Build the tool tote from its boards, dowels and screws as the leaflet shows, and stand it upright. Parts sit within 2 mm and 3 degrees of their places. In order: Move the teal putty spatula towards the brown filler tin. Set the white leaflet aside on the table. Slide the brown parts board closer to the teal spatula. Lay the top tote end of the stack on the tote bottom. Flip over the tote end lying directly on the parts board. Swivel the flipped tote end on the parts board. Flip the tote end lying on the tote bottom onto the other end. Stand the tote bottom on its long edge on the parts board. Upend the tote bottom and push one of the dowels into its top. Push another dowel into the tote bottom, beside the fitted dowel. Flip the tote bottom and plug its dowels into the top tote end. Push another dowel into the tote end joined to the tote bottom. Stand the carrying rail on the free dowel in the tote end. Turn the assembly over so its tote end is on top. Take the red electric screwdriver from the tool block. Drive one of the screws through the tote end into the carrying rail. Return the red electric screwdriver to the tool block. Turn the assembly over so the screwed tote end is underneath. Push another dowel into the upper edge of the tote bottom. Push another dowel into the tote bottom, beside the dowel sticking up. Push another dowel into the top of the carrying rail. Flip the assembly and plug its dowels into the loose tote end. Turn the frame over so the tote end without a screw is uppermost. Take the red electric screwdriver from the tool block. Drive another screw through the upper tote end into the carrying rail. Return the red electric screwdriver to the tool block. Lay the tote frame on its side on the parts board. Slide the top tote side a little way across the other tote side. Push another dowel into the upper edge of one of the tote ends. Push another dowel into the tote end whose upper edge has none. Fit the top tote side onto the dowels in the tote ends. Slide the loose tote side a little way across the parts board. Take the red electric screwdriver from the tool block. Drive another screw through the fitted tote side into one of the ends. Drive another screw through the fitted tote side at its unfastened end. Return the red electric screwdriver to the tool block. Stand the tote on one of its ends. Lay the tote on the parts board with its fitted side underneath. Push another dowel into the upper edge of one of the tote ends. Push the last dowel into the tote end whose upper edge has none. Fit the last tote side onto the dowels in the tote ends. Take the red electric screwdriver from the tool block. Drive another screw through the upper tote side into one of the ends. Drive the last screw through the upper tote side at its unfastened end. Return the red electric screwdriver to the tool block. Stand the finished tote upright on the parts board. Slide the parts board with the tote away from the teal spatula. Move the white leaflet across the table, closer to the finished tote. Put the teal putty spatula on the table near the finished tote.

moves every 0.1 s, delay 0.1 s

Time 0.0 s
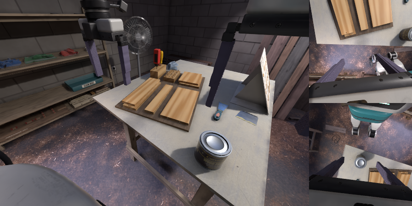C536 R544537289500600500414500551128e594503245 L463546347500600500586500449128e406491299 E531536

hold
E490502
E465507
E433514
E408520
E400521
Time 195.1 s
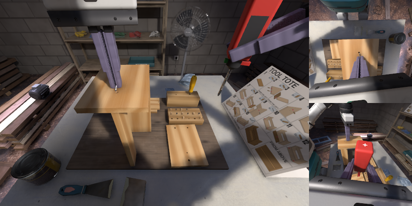C543 R542524317423557528533500594042e634526249 L477541310500600500401500485003e411492279 E500543

L500495499
L500498500
hold
hold
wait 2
L500497500
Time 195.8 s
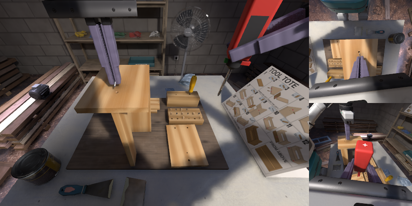C543 R542524317423557528533500594042e634526249 L477539310500600500401500485003e412491279 E500543

L500494500
L500490500501501499500
L500488500502503498500
L500490500505507494500
L501494501509511491500
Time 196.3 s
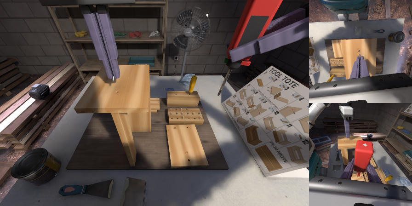C543 R542524317423557528533500594042e634526249 L477534310503600502401503488003e412490278 E500543

L501498501511514488500
L502500501512515487500
L502500501513516486500
L502499501513517486500
L502499500513517486500
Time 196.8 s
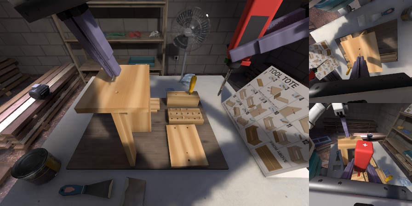C543 R542524317423557528533500594042e634526249 L478533311529593521405525520003e396498272 E500543

L502499499513516486500
L502498499513516486500
L502498498512516487500
L502498498512516487500e477526481
L502498498513517486500
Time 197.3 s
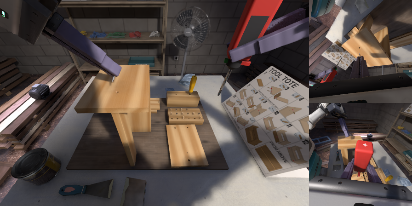C543 R542524317423557528533500594042e634526249 L479533310559576528425538555003e379513264 E500543

L501497497513517486500
L501497497513517486500
L502497496513517486500
L501498495513517487500
L500497495513516487500
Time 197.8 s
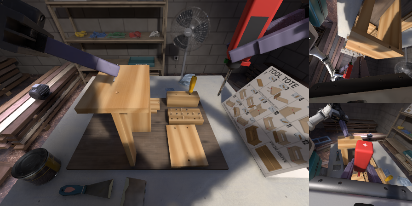C543 R542524317423557528533500594042e634526249 L480531309584550521458536584003e370528254 E500543

L500497496513516486500
L499497496513517486500
L499497495513517486500
L499497494514516486500
L498498494513516487500
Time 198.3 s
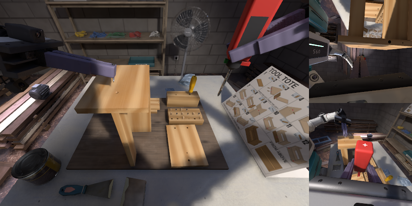C543 R542524317423557528533500594042e634526249 L480530306597523501494519598003e368538250 E500543

L498500495511514489500
L499504496509511491500
L499508496506507494500e503507505
L500510497504504497500e501503502
L500510499
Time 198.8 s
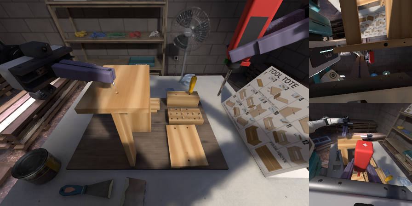C543 R542524317423557528533500594042e634526249 L479532304598507484516501599003e370545255 E500543

L500508500
L500505500
hold
hold
hold
hold
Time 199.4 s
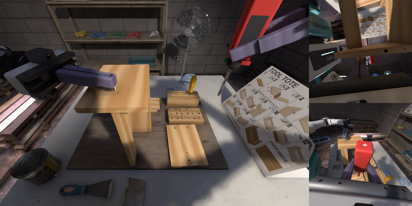C543 R542524317423557528533500594042e634526249 L479534304598507483517500599003e370545255 E500543

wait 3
L500501500
L500503500
L501504501
L501505500
L500505500
L500505500
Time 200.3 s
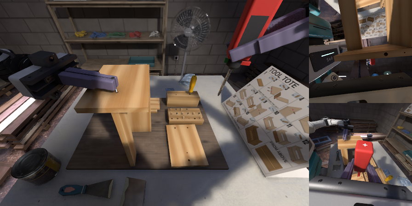C543 R542524317423557528533500594042e634526249 L479536304598507483517500599003e370546255 E500543

L500504500
L500504500
L500504500
L500503500
hold
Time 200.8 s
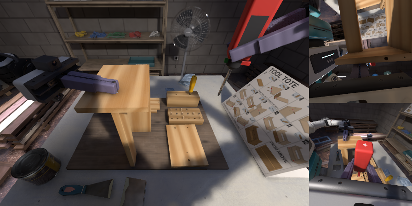C543 R542524317423557528533500594042e634526249 L479539304598507483517500599003e370546255 E500543

hold
L500500500
hold
hold
hold
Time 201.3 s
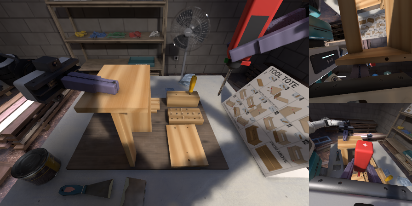C543 R542524317423557528533500594042e634526249 L479539304598507483517500599003e370547255 E500543

hold
hold
hold
hold
L500500500500500500519
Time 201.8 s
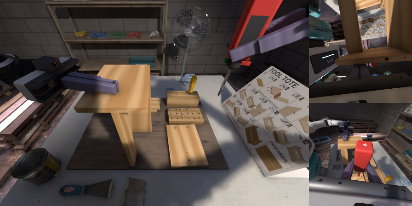C543 R542524317423557528533500594042e634526249 L479539304598507483517500599003e370547255 E500543

hold
hold
hold
hold
hold
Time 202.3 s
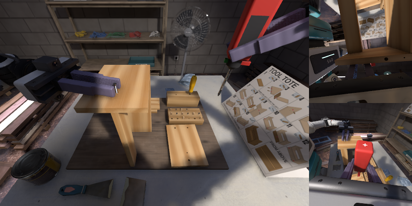C543 R542524317423557528533500594042e634526249 L479539304598507483517500599022e370547255 E500543

hold
hold
hold
hold
hold
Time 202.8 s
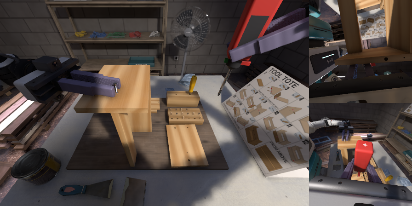C543 R542524317423557528533500594042e634526249 L479539304598507483517500599022e370547255 E500543

hold
L495499501
L489498501
L482498502
L476497504
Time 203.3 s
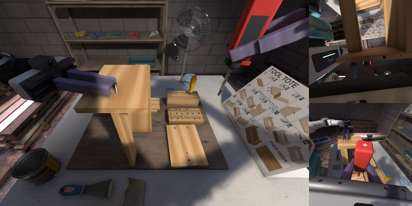C543 R542524317423557528533500594042e634526249 L476538304598507483517500599022e370546254 E500543

L467497506
L461498507
L459502509
L462508512500500499500
L471520517500498499500
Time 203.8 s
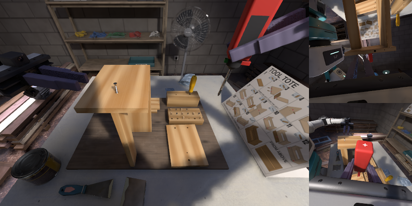C543 R542524317423557528533500594042e634526249 L456538309598507484516500599022e368545249 E500543

L483532521500497499528e503506506
L495545525500496498500
L502553528500495498500
L505557529500494498500
L505556529500494499500
